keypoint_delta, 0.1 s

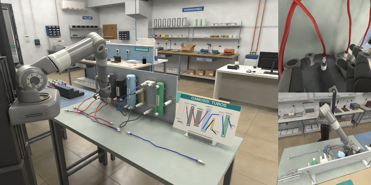R -311 591 1551, -10 86 50, -70 -42 58, 6, tips 0 -17 158, 30 88 179, 0 13 161, -30 89 179. Base. Camera 670, 0 31 95, 100 1 0

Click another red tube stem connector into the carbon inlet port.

R505500504493498503502503496t500511494i500503498m500481489r500503499
